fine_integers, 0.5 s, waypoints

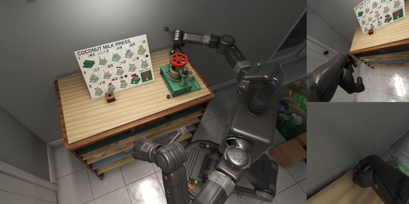R 585 -528 33, 25 -5 -97, -20 -98 0, 12, tips 15 33 125, 24 59 126, 6 61 125, -10 40 66, -21 39 60. L 374 368 253, -1 0 -100, -98 18 1, 21, tips 17 -22 107, 17 -72 108, 6 -43 74, -10 -40 66, -22 -39 60. Base. Camera 255 575 977, 23 -50 -83, -90 -43 1
58549,-52817,3308,30738,-3132,4006,1234,1530,3257,12510,2433,5901,12567,647,6082,12535,-1007,4007,6626,-2136,3913,5993,37371,36809,25321,20048,-24133,-70,2060,1661,-2193,10681,1670,-7174,10778,624,-4332,7399,-1003,-3978,6585,-2156,-3858,5978,0,0,0

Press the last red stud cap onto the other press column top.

58574,-52890,3285,30742,-3134,4004,0,1620,4896,11927,2238,5171,12252,546,5336,12228,-1004,4005,6154,-2046,4018,5461,37353,36807,25326,20045,-24130,-63,2073,1572,-2292,10680,1695,-7197,10791,626,-4333,7409,-1009,-3977,6575,-2130,-3857,5988,9,21,2
